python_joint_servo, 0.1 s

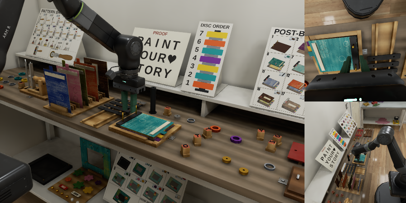R joints 17 43 83 0 54 -11, 538 -211 67, 0 1 -100, 11 99 1, 27. Torso joints 458. Base. Camera -243 -716 462, 82 43 -37, 47 -88 2
arm.servo_j([0.294, 0.754, 1.454, 0.008, 0.935, -0.189])
arm.gripper.move(0.027)
torso.move(0.458)
base.move(0.000, 0.000, 0.000)

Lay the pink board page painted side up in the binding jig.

arm.servo_j([0.295, 0.717, 1.398, 0.083, 1.089, -0.121])
